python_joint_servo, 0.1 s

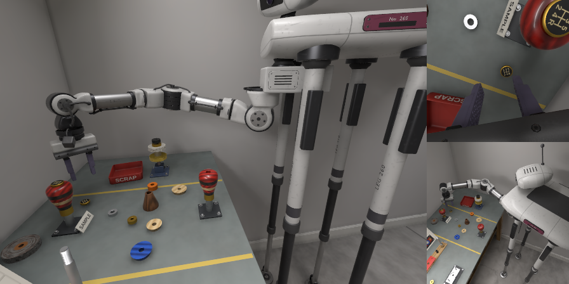R joints 8 101 -93 66 -78 92 95, 811 274 125, -2 0 -100, 60 80 -1, 44. Torso joints 634. Base. Camera 300 753 421, 15 -93 -33, -99 -16 -2
arm.servo_j([0.133, 1.760, -1.623, 1.148, -1.364, 1.613, 1.654])
arm.gripper.move(0.044)
torso.move(0.634)
base.move(0.000, 0.000, 0.000)

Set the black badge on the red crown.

arm.servo_j([0.086, 1.704, -1.664, 1.048, -1.406, 1.564, 1.602])
